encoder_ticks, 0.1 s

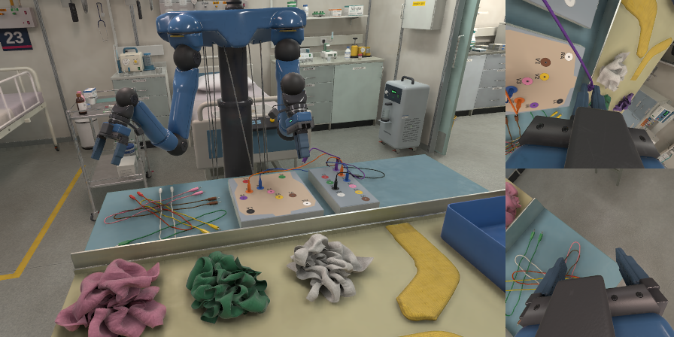R joints 42 15 131 0 -110 0, 430 -531 187, 45 -40 -80, -67 -74 0, 94. L joints -14 36 104 -9 -112 107, 649 101 218, 49 2 -87, 86 13 49, 10. Torso joints 656. Base. Camera 1576 -230 630, -89 16 -42, 19 98 -3
2526,2223,3542,2047,800,2046,94,1883,2462,3237,1949,771,3267,10,656,0,0,2048

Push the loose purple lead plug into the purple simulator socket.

2526,2223,3541,2048,800,2046,94,1813,2462,3233,1880,772,3208,0,656,0,0,2048
